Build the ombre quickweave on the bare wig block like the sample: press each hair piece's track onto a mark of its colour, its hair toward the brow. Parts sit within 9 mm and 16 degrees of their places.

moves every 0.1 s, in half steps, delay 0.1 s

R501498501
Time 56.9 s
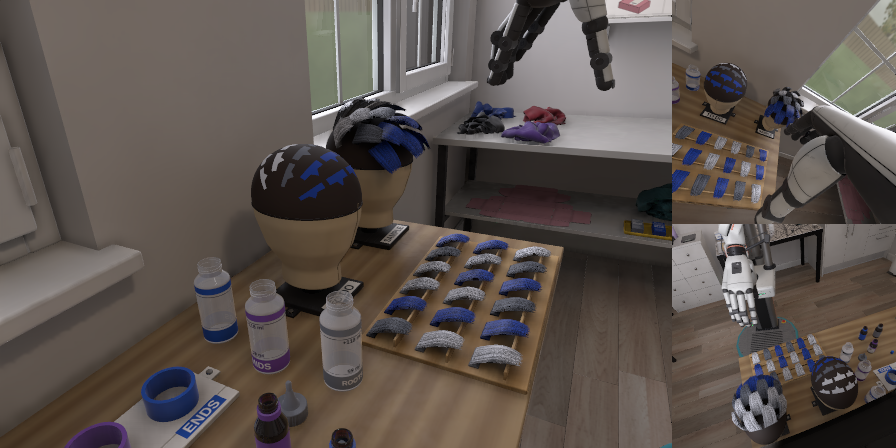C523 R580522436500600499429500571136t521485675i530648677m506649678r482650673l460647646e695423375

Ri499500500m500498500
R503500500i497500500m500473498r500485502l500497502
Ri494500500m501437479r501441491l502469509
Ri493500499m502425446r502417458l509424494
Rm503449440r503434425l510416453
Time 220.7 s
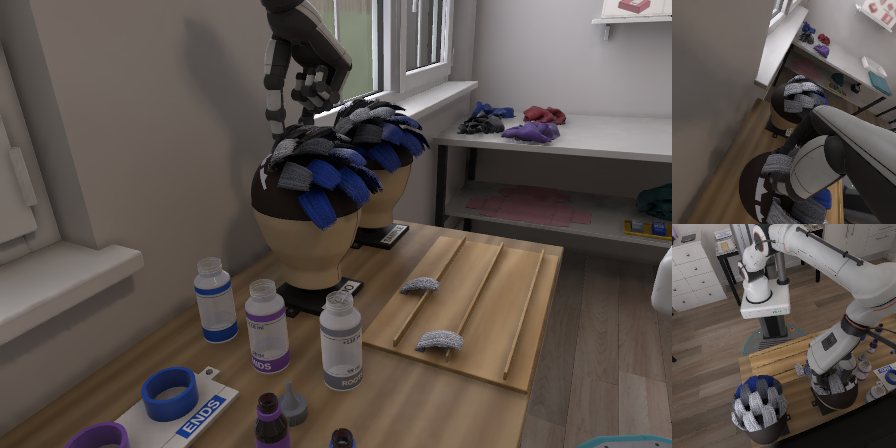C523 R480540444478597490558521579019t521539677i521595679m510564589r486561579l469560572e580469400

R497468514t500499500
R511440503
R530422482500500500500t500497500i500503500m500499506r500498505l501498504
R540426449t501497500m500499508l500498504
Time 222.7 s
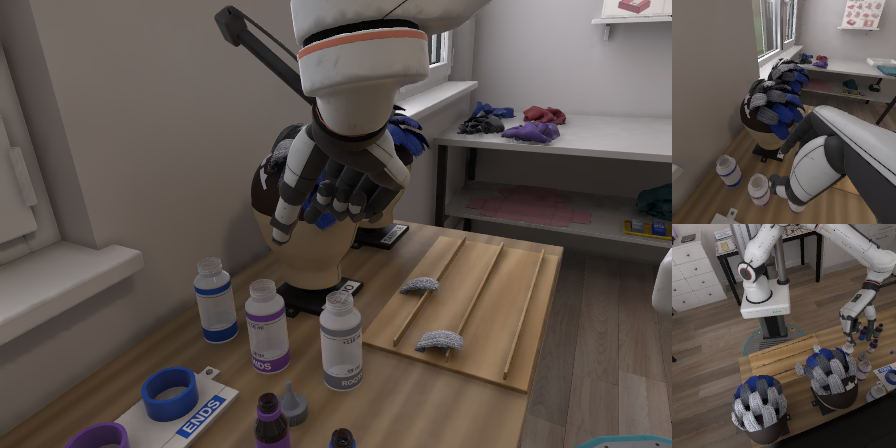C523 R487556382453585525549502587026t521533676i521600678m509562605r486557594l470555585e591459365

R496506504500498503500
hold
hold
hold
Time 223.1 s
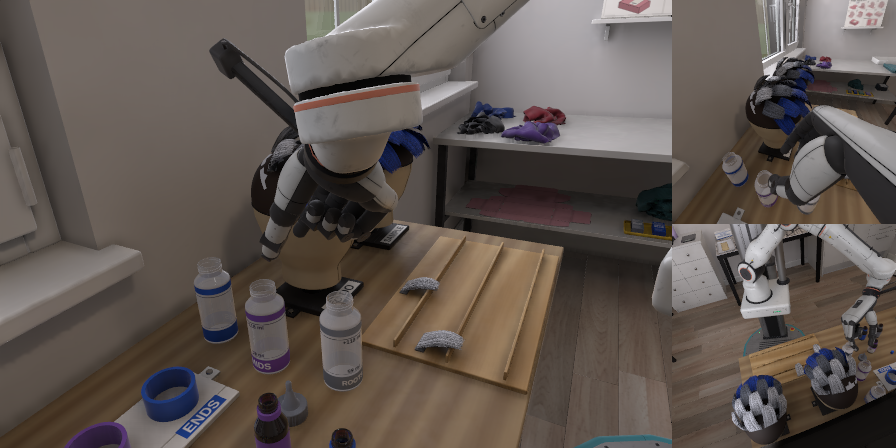C523 R483561383450582527547500588026t521533676i521600678m509562605r486557594l470555585e589461365

hold
R503498503
hold
R503498503
hold
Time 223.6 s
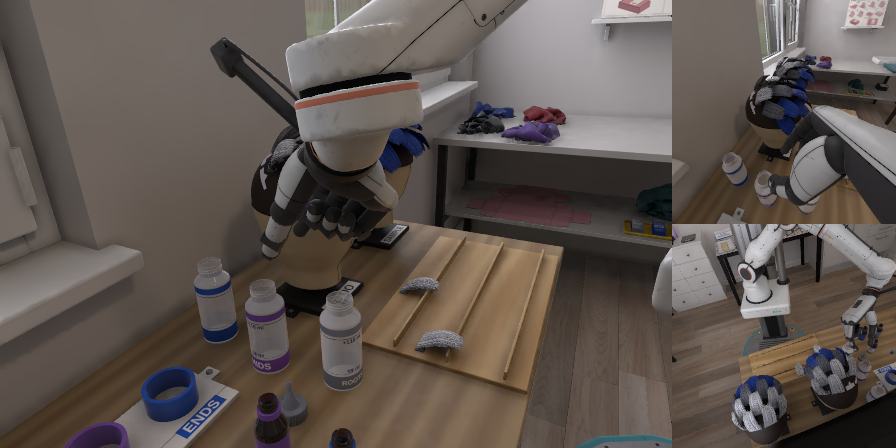C523 R483561383450582527547500588026t521533676i521600678m509562605r486557594l470555585e589461365

R501498501
hold
B497498500
B490491500
B481480500
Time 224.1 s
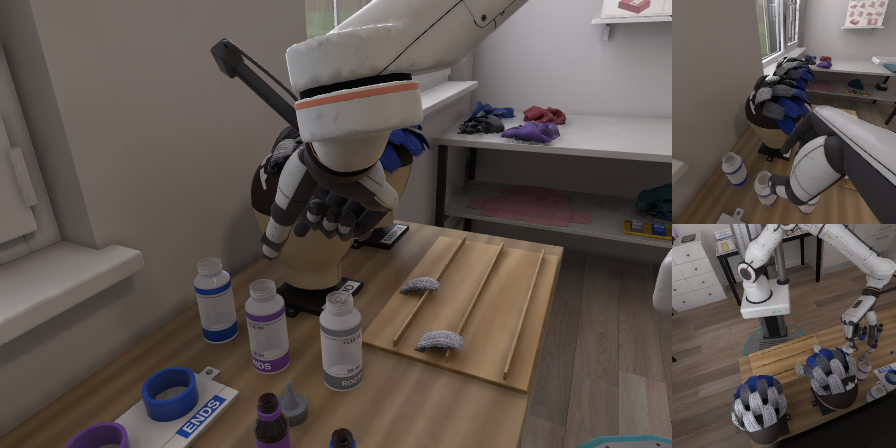C523 R484561383450583527547500588026t521533676i521600678m509562605r486557594l470555585e590461365

B472471500
B464464500
B459460500
B458458500
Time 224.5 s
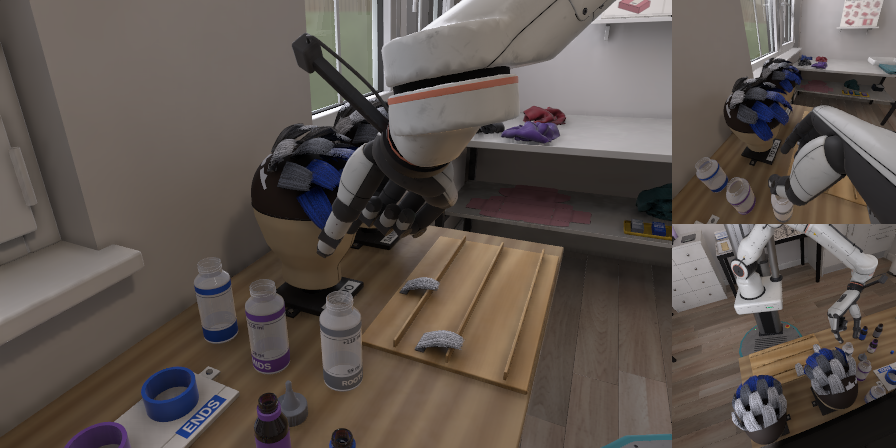C523 R503561383450582527547500588026t521533676i521600678m509562605r486557594l470555585e606461365

B460460499
B463463499
B468469500
B477477500
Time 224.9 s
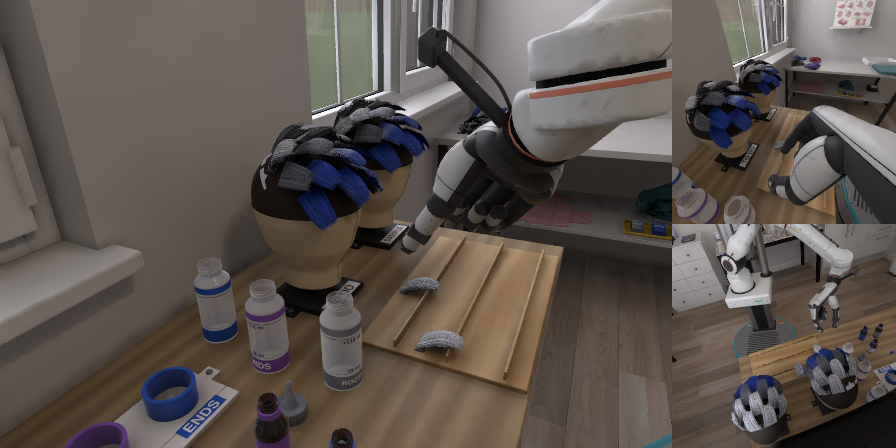C523 R525561384450582527547500588026t521533676i521600678m509562605r486557594l470555585e631461365

B487487500
hold
hold
hold
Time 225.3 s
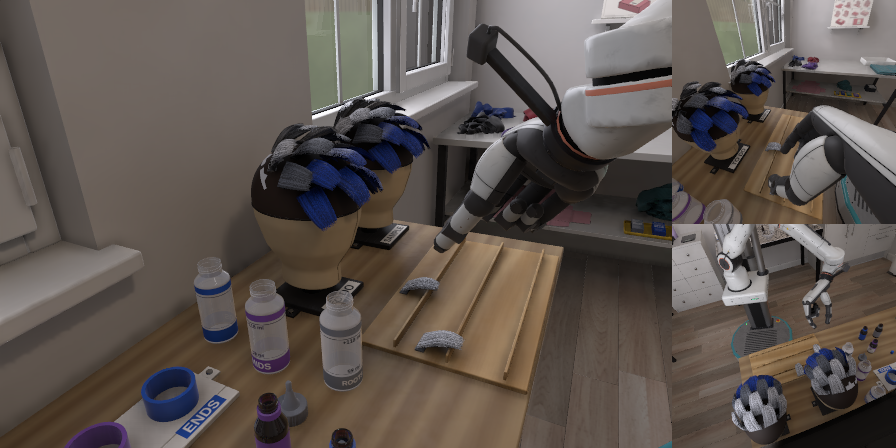C523 R535561383450582527547500588026t521533676i521600678m509562605r486557594l470555585e641461365

hold
hold
hold
hold
R501522501
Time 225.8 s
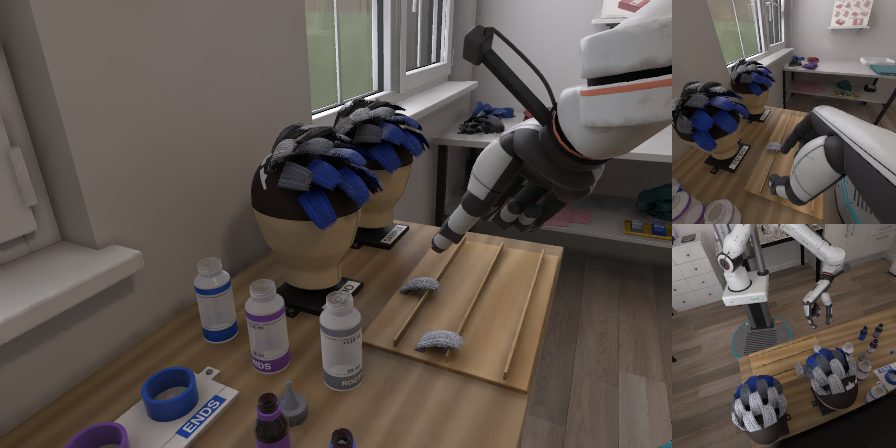C523 R534561384450582527547500588026t521533676i521600678m509562605r486557594l470555585e640461365

R500548503
R500570503
R500584503
R499592504
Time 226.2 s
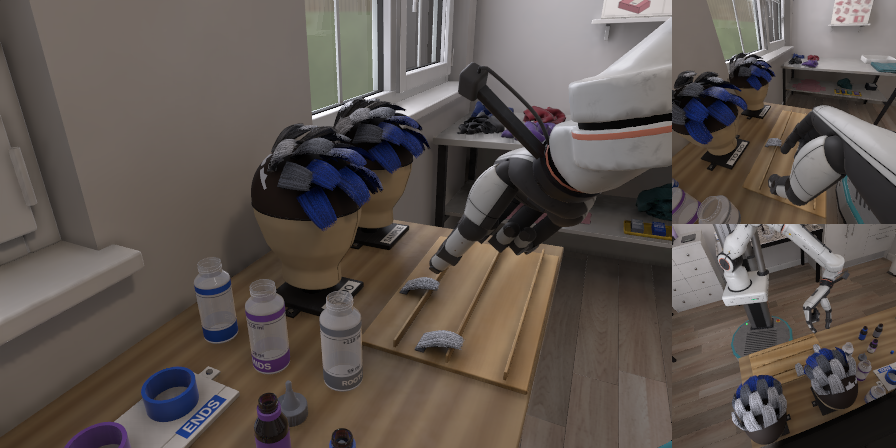C523 R534570384450582527548500588026t521533676i521600678m509562605r486557594l470555585e637465364

R499590504
R501578504
R503564503
R501538501
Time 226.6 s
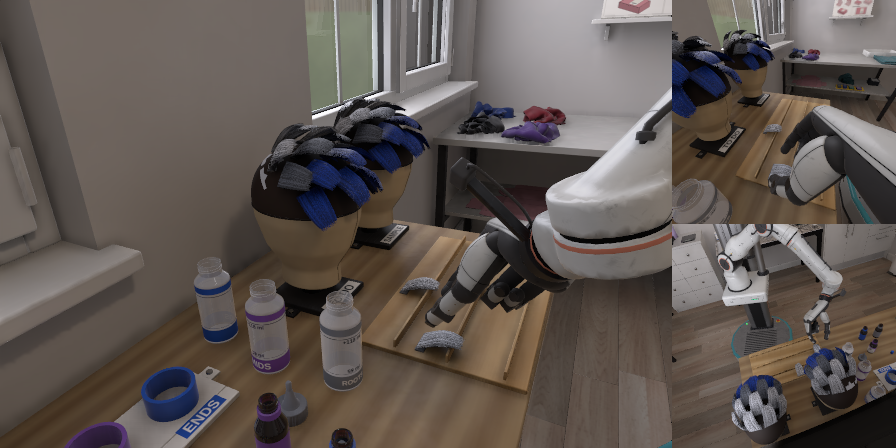C523 R534590385450582527548500588026t521533676i521600678m509562605r486557594l470555585e630475362

R501516501
hold
R503500500
hold
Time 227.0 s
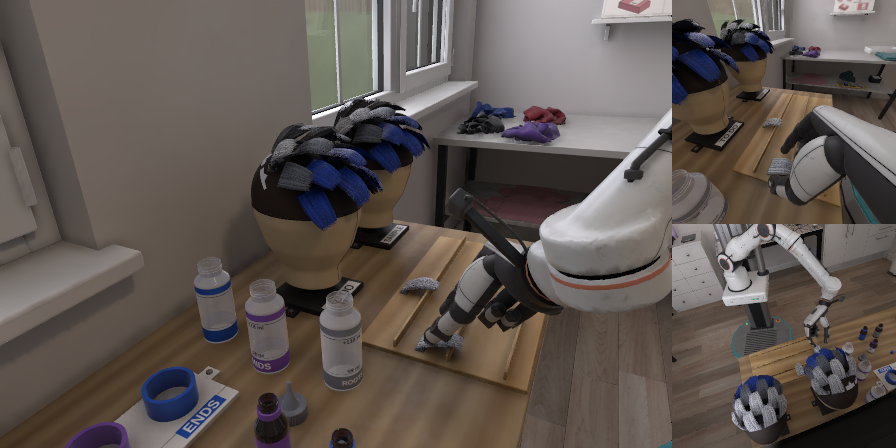C523 R533596385450582527548500588026t521533676i521600678m509562605r486557594l470555585e628478362

R503498500500502500500
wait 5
R500498500
hold
R501498499
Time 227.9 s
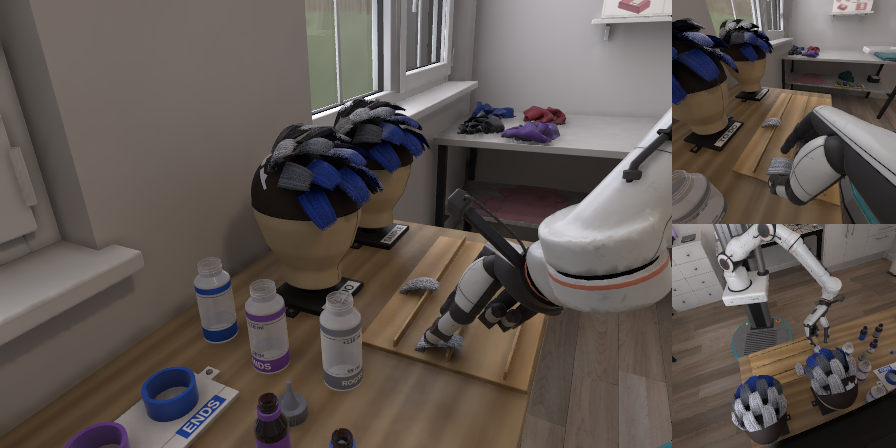C523 R533596385450582527548500588026t521533676i521600678m509562605r486557594l470555585e628478361

hold
hold
R508514509
R516530516501500501500
R514538511
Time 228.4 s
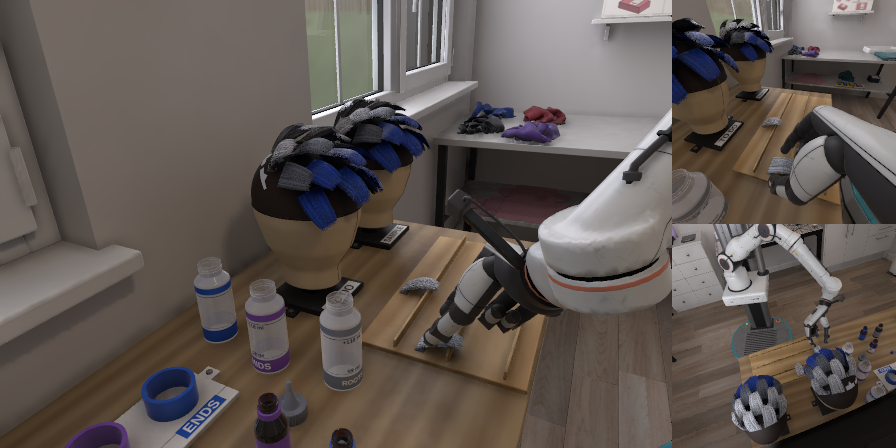C523 R534597385450582527548500588026t521533676i521600678m509562605r486557594l470555585e627479361

R507534504501500501500t500502500i500498500
R503522500t500508500i500493500
R501510501t500501500i500499500
Rt501505499i501495499m500500498r500500498l500500498
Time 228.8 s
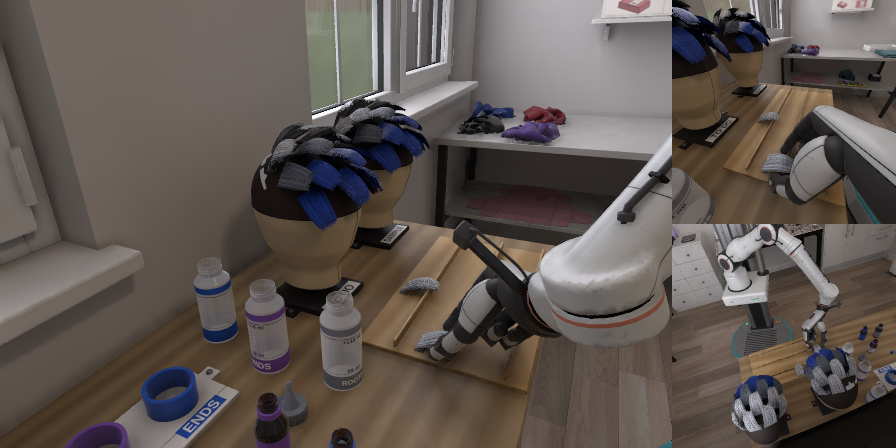C523 R536605387450582529548499587022t521536676i521598678m509562605r486557594l470555585e625483361

R503500500t500502500i500496500m500500501r499500500l500500499
Ri500497500m500500501r500500501l500500501
R503494500t500501500i500499500r500500501l500500501
R503470500t501506498i501494498m500500496r500501496l500501497
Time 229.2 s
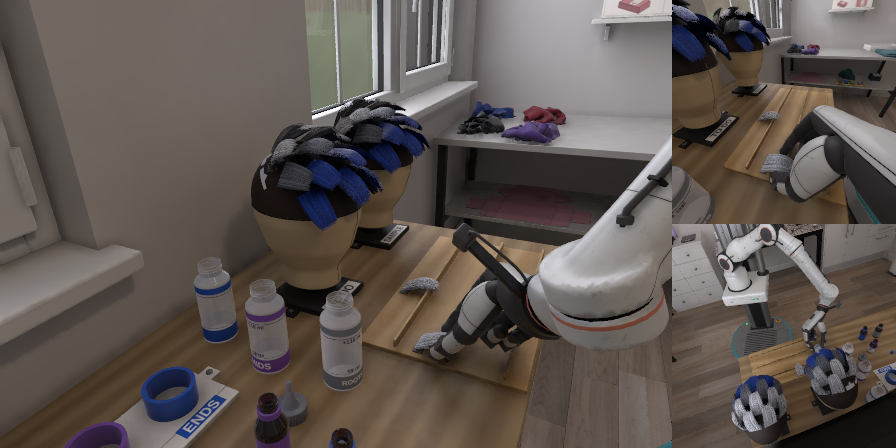C523 R535605387450582528548499587018t522539676i522595678m509562605r486557594l470555584e625483361

R503440503t501511497i501489497r500500496l501501496
R504414513m500500495r500500496l501501496
R510402527t500512498i501489498m500500495r500500496l501501496
R513400538r500500496
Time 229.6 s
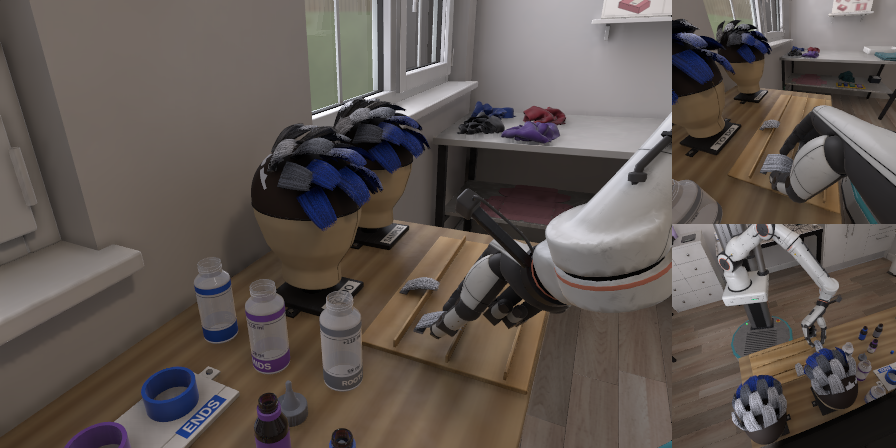C523 R536594388450582528548500588016t522540676i522593677m509562601r486557590l470556581e629475363

R514400548501500496500i502488497m500500496r500501496l501501497
R513406555503500489500t501512497m500500496r500501496l500501497
R511408559504500484500
R513412564503498483500m500500496r500501496l500501497
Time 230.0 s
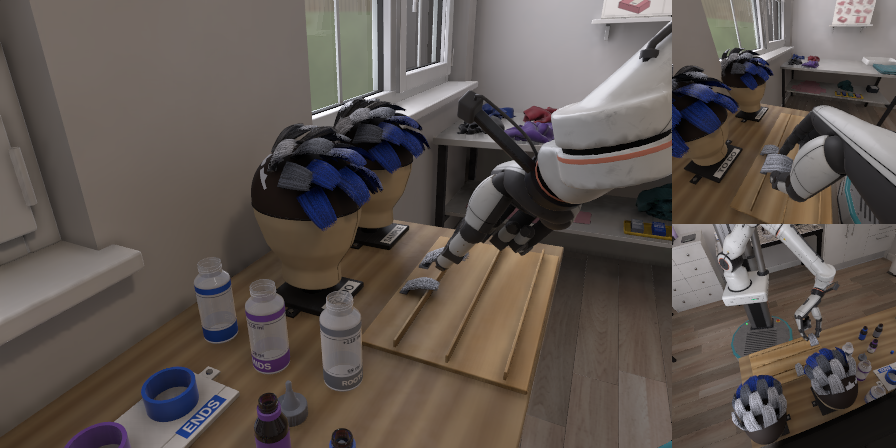C523 R538575396452583528547498588016t521540676i522593678m509562596r486558585l470558577e638462370

R514412568504498482500
R515416569504498482500m500501497r499501497l500501497
R513416572504498482500
R514420574504498482500m500502498r499502499
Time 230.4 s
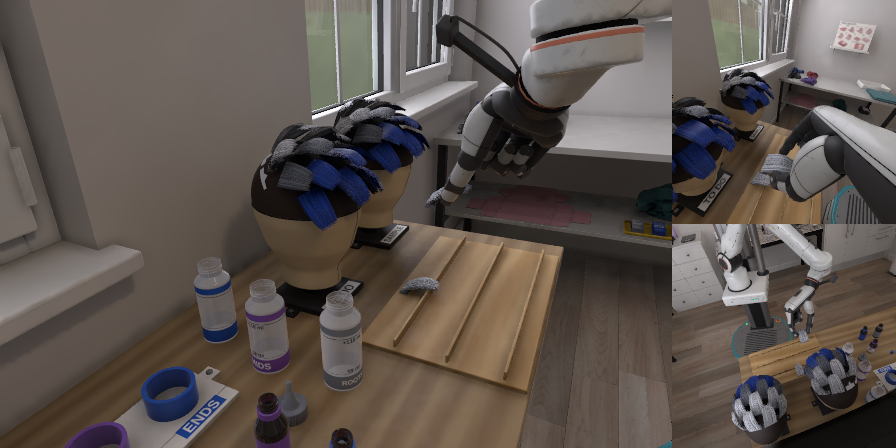C523 R541554412464589528544489589016t521540676i522593678m509563591r486559581l469559573e645454377

R514424571506498483500
R513440558506498486500
R510454544504500490500
R507476524503500494500
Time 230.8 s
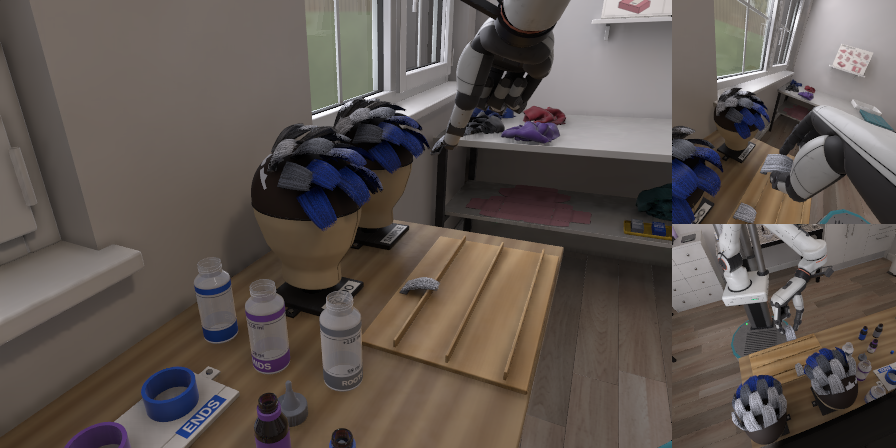C523 R544539426474592530541483590017t521540676i522593678m509564589r485560580l469559572e649451383

hold
hold
hold
hold
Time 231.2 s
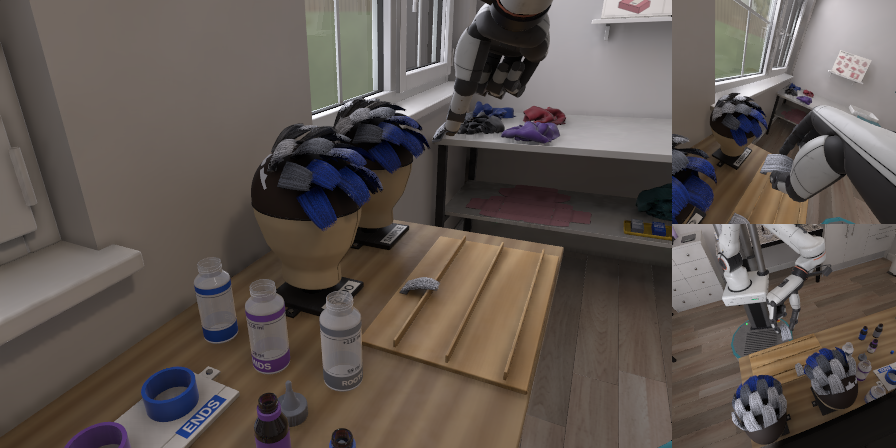C523 R545535430477593531539480590017t521540676i522593678m509565589r485560580l469559572e649451384

B501505500
B501513500
B501523500
B502532500
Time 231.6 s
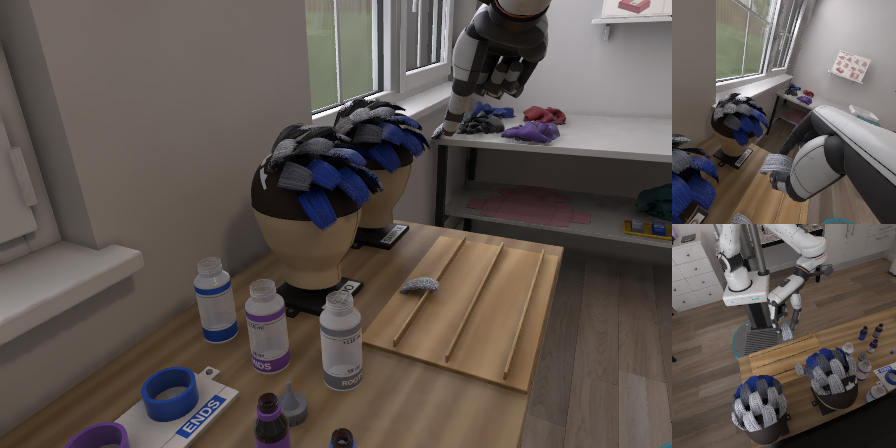C523 R544535430477592531540480590017t521540676i522593678m509565589r485560580l469559572e647451382

B503541500
B503547500
B503553499
Rt502512497r500501499 B504559499
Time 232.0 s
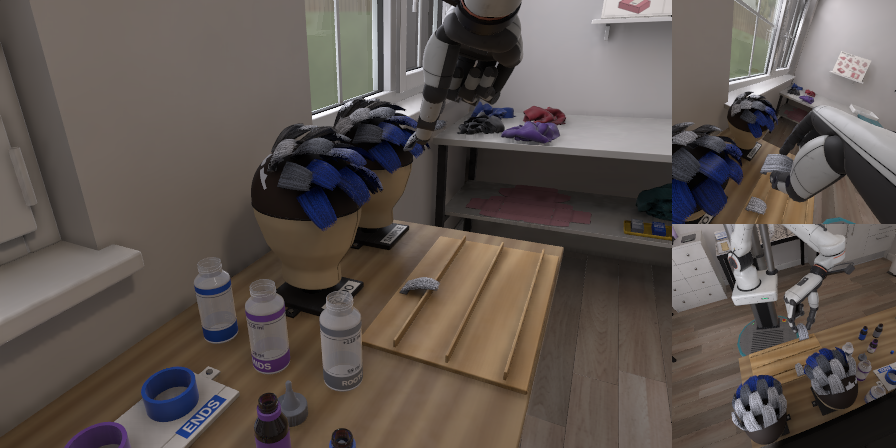C523 R532535419477592531539480590017t521540676i522593678m509565589r485560580l469559572e635451371

B504563500
B504567500
B504568500
B504568500
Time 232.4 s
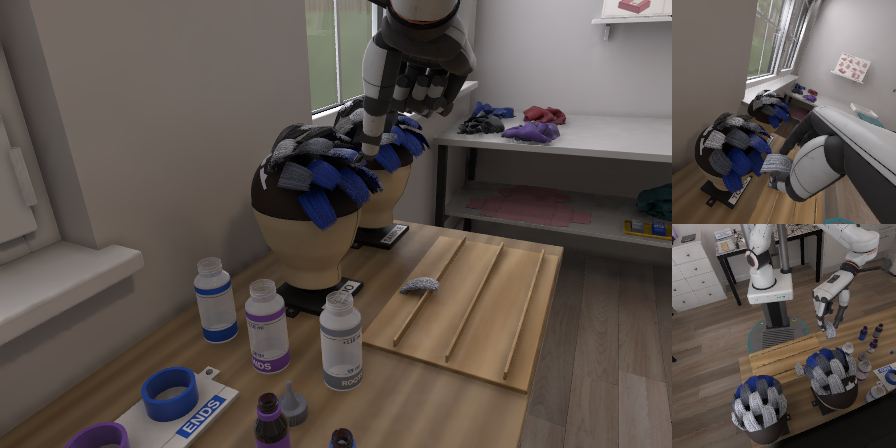C523 R510535399477592531540480590017t522540676i522593678m509565589r486561579l469559572e614451352

B505567500
B505564499
B504561499
B503555500
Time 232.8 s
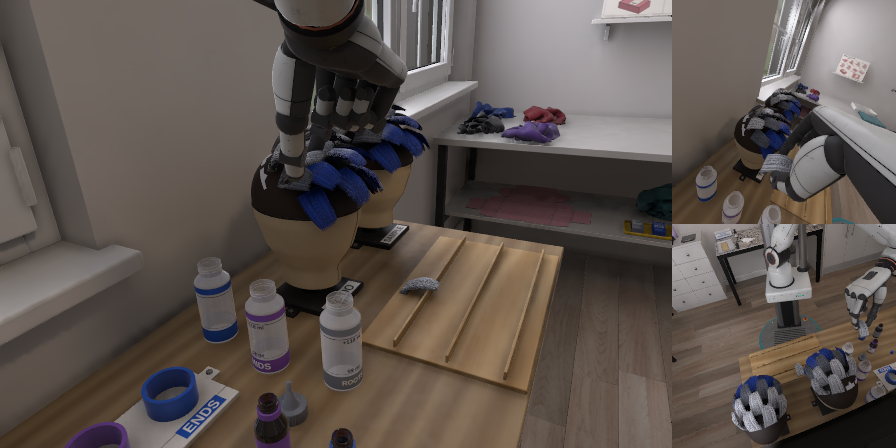C523 R488535380477592531540480589017t522540676i522593678m509565589r486561579l469559572e592451333

B503550500
B503543500
B502534500
B502526500
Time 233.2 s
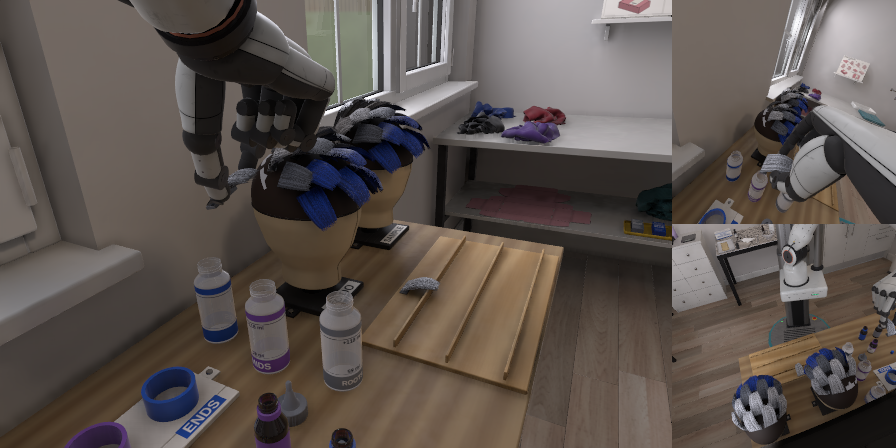C523 R471535365478592531540479589017t522540676i522593678m509565589r486561579l469559572e575451318

B501517500
B500508500
hold
hold
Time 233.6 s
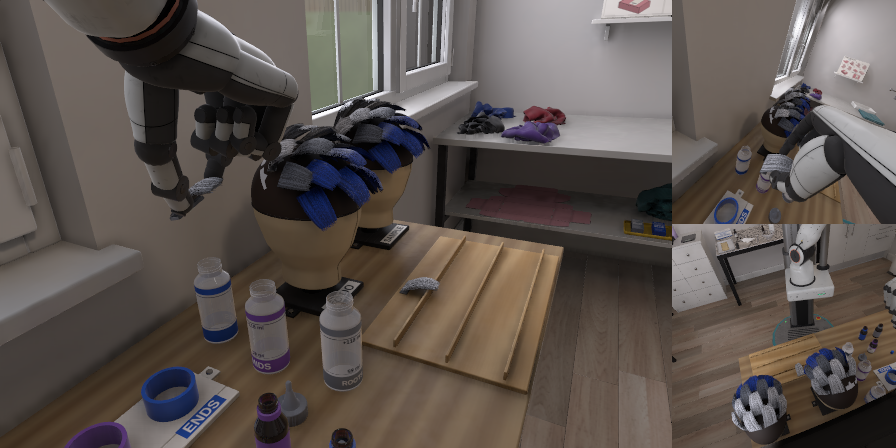C523 R465535360478592531540480589017t522540676i522593678m509565589r486561579l469559572e569451313

hold
hold
hold
hold
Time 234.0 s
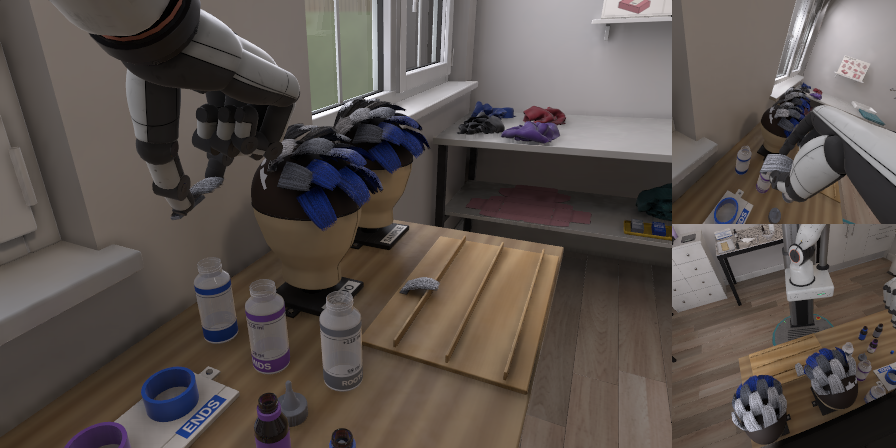C523 R465535360478592531540480589017t522540676i522593678m509565589r486561579l469559572e569451313

R501494527500500497500
R501492558499500493500
R501490586497500489500
R500488599499500487500
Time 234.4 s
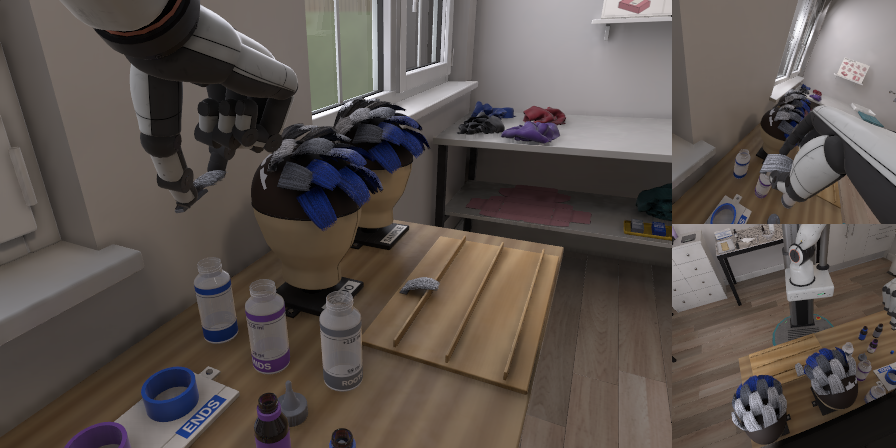C523 R465535366480593531539479589017t522540676i522593678m509565589r486561579l469559572e568451315

R501488606499500484500
R501488606499498484500
R503490605500498486500
R504490606501500487500
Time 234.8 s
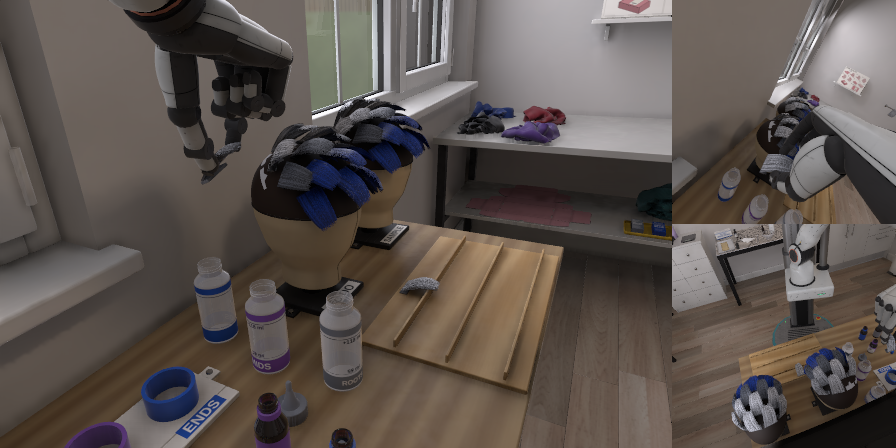C523 R465533388491595528536477590017t522540676i522593678m509565589r486561579l469559572e564456323

R506492605501500487500
R507496603500500489500
R509500602500500489500
R511504599500498486500
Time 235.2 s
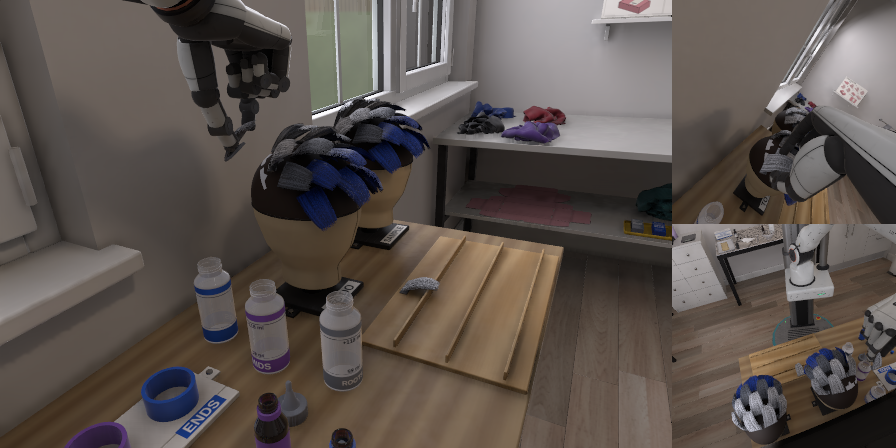C523 R466532408501596528533474591017t522540676i522593678m509565589r486561579l469559572e558463333

R518514581500498489500
R523522557501500493500
R518516527
R510506507
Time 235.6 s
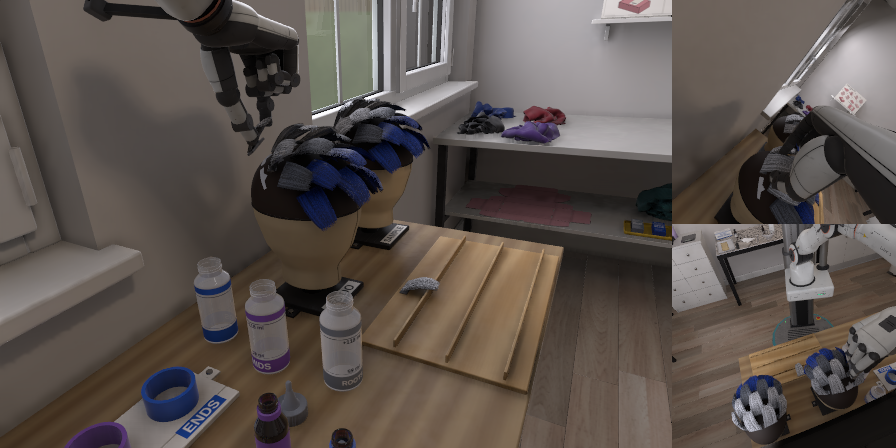C523 R469534428510596526531473591017t522540676i522593678m509565589r486561579l469559572e554471342

R507500499
hold
hold
hold
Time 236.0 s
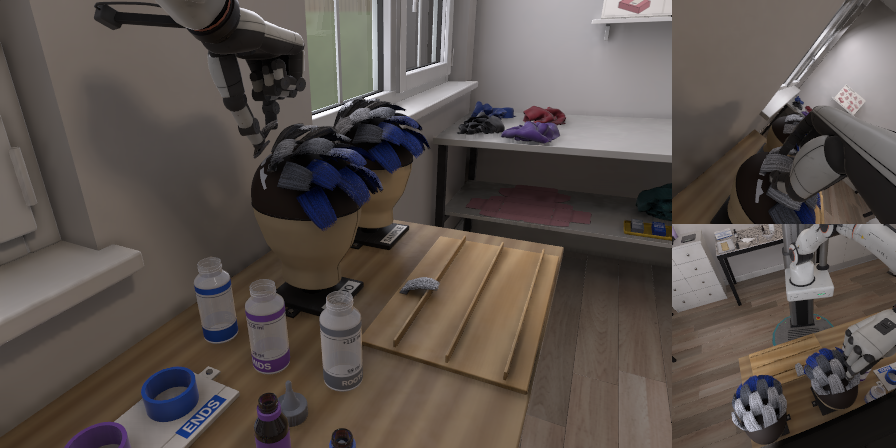C523 R471536430510596527530471591017t522540676i522593678m509565589r486561579l469559572e554470342

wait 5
R501510501506496492500
R499522501510494484500
R500522500506496489500
R506510500
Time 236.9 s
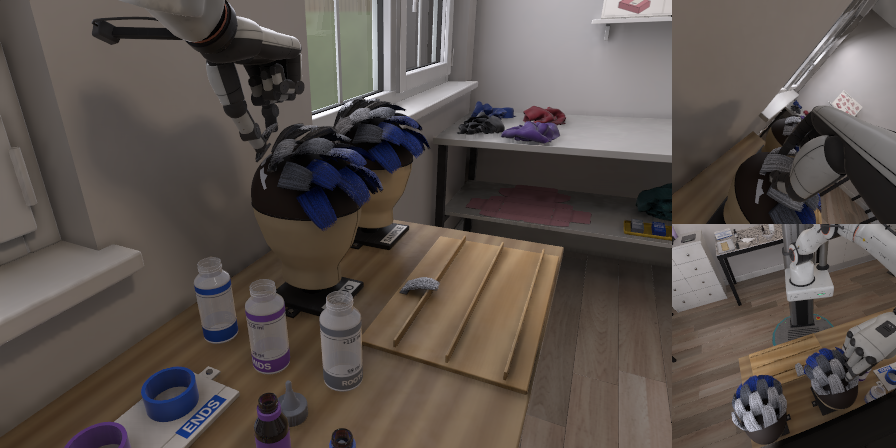C523 R471538430515594531526466590017t522540676i522593678m509565589r486561579l469559572e553472342

R510502501
R508502500
R506502500
R508506500
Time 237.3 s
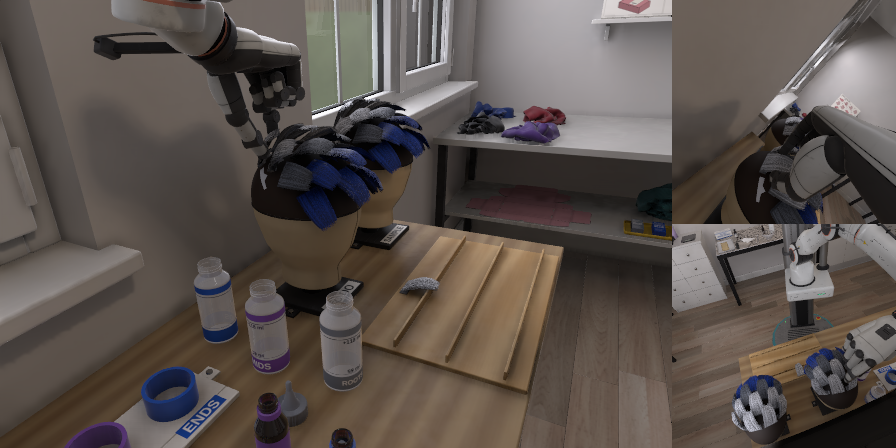C523 R471540430516593532525465590017t522540676i522593678m509565589r486561579l469559572e553472341

R508506500
hold
hold
R506504500t500506499i500494499
R503502500t500501500i500499500
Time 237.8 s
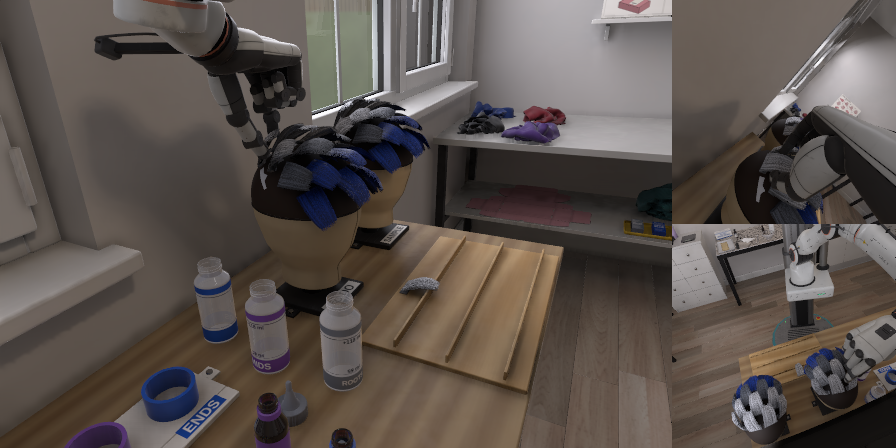C523 R471540430516593532525465590017t523540676i523593677m509565589r486561579l469559572e553472341

Rt500499500i500501500
R503498500t500498500i500501500
R492486500t500499500i500501500
R486468497
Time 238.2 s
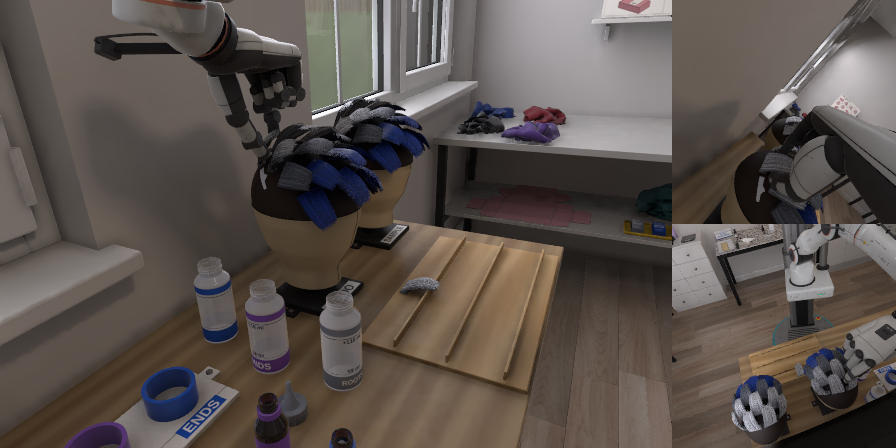C523 R471540430516594531525465590020t522538676i522595678m509565589r486561579l469559572e553472342

R500440486
R524418476t500497500i500502500m500498506r500498505l501498505
R547414470t499496500i499503500m500497510l500498504
R561432467t499496500m500498511r500498509l501497508
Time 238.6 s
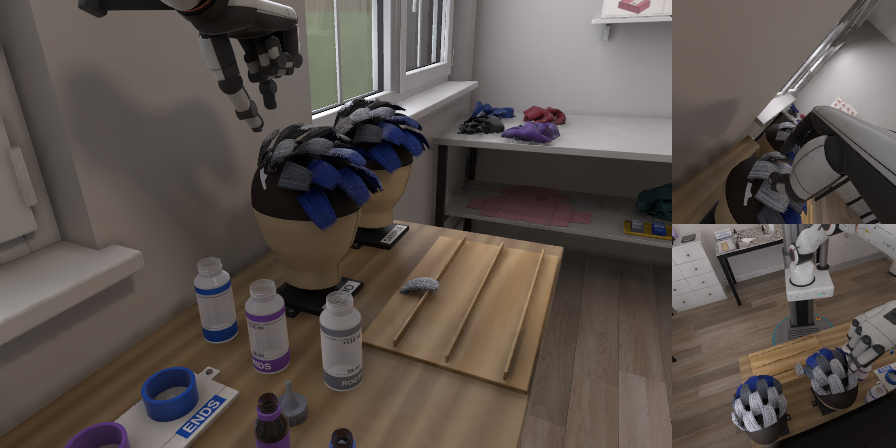C523 R472526427516593532525465590022t522537676i522597678m509563593r486559582l469558575e554469340

R566456470m500500504r500498507l501499504
R569474476i500501500m499500503r500500505
R571494480m499500503r500500503l500500502
R572508482r500500503
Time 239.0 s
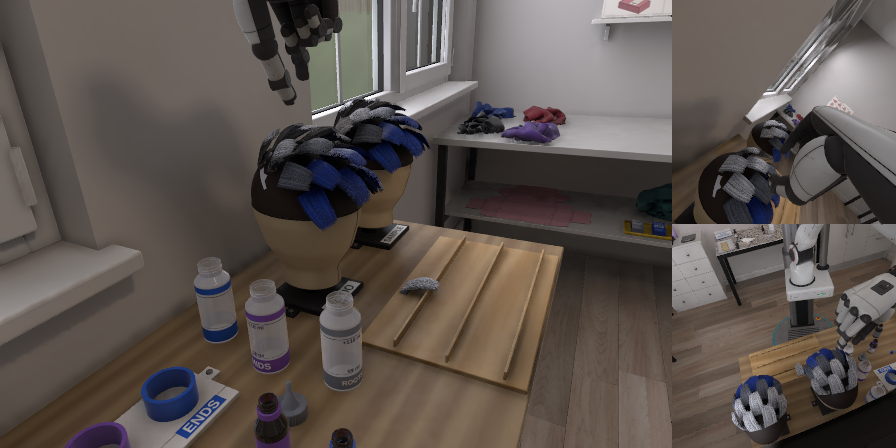C523 R487518421515594532525465590025t522534676i522599678m509561601r486558590l469556580e568454334

R571520483499502501500m500500503l500500502
R574528486497504506500m500501503r500499502l501500502
R576536489494504508500l501500502
R578542490494504511500r500500501l501500502
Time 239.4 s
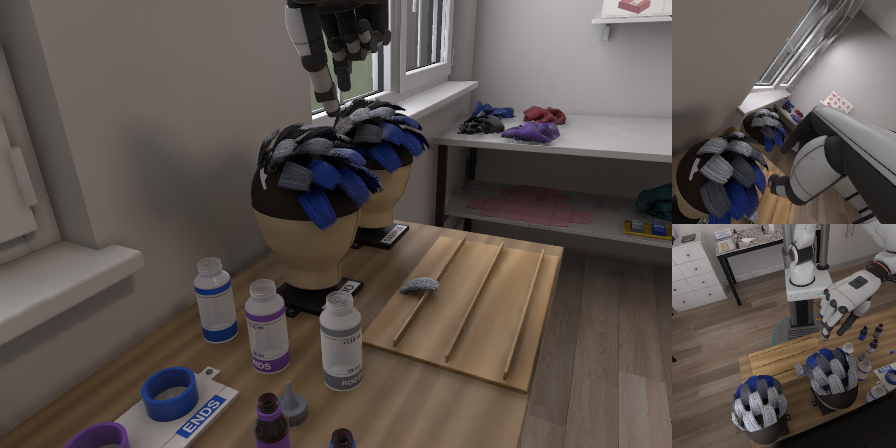C523 R502523418513594531527467590026t522534676i522600678m509562605r486557593l470556583e581445330

R576552491494506511500
R578562493493506513500l500499501
R576570494494506514500
R575574496494506514500
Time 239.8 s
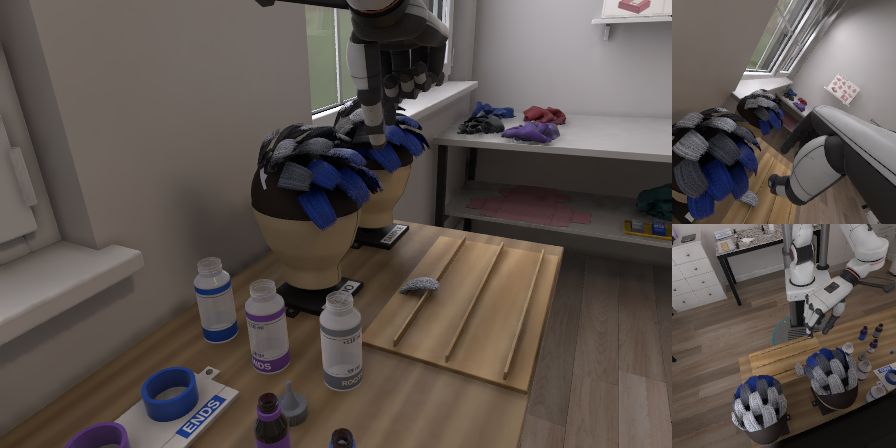C523 R518536416504596526533474591026t522534676i522600678m509562605r486557594l470555584e593440328

R569582499494506514500
R564586504494506514500
R555588507494504514500
R548592508494504514500
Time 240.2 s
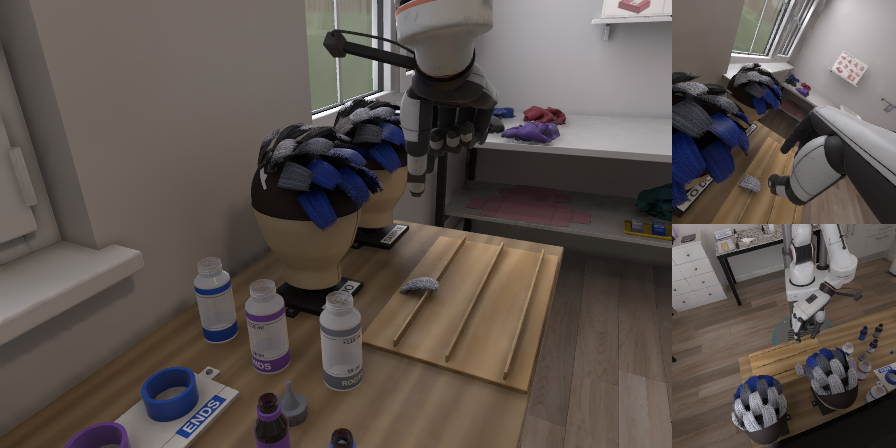C523 R530553416495597522539481590026t521534676i522600678m509562605r486557594l469555585e599438327

R538598510493506516500
R528600514493506516500
R514598520494504514500
R500598523496504516500
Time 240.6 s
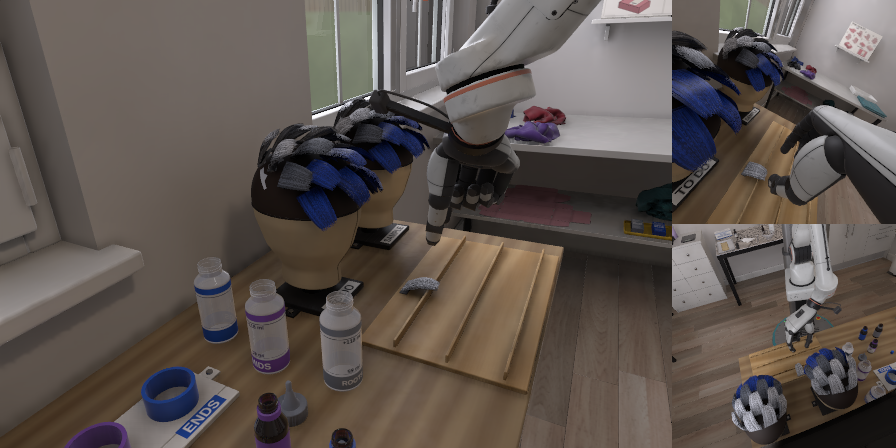C523 R538574418485597517544491589026t521534676i522600678m509562605r486557594l469555585e595440333

R486584523497506514500
R479568521497504511500
R482538516499502507500
R490516510
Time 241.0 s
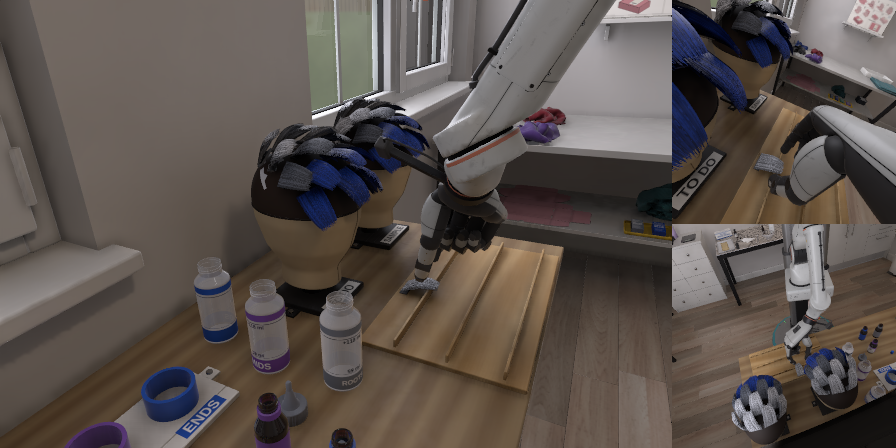C523 R535593423475596514548499588026t521534676i522600678m509562605r486557594l469555585e585448345

R494502506
hold
hold
hold
hold
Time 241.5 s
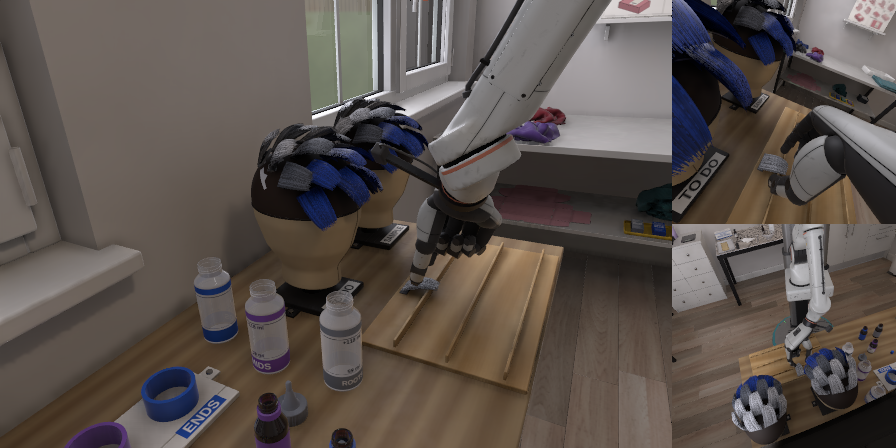C523 R534596424474596514548500588026t521534676i522600678m509562605r486557594l469555585e582450347

R501498499
hold
R500498497
hold
R500498500
hold
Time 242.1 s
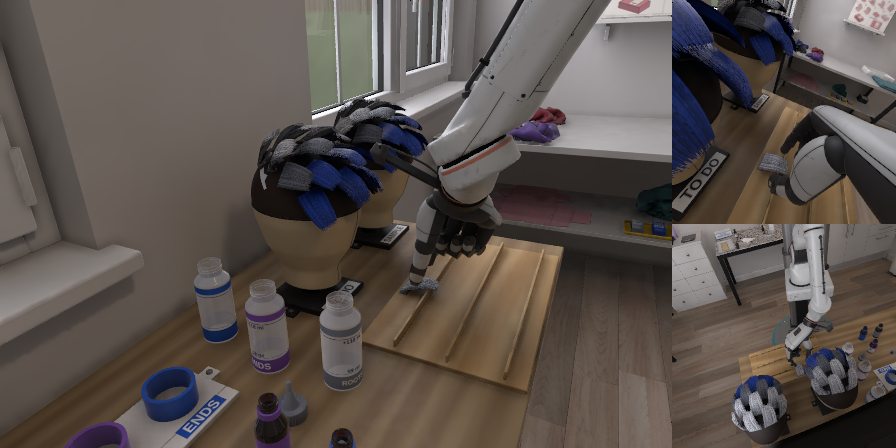C523 R533596424474596514548500588026t521534676i522600678m509562605r486557594l469555585e582450346

hold
R506514508
R507530518501502501500
R506538517
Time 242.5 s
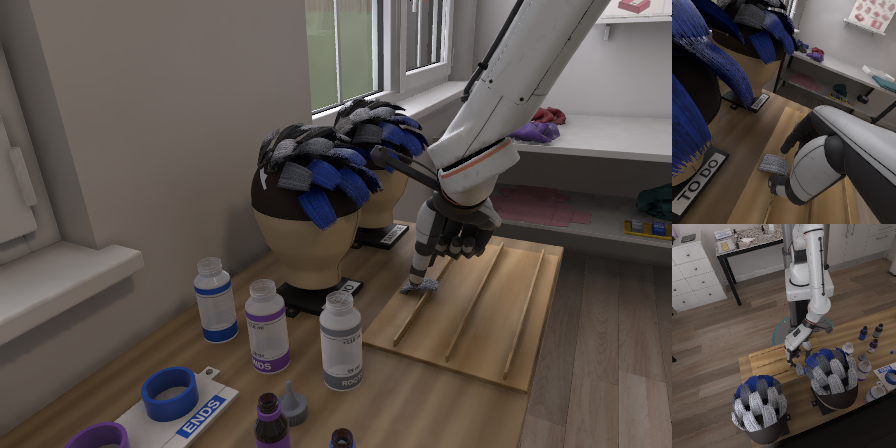C523 R533597424474596514548500588026t521534676i522600678m509562605r486557594l469555585e582450347

R503534508t500502500i500498500
R503522500501500501500t500504500i500492500
R501510499t500504500i500490500
Rt500504500i500495500
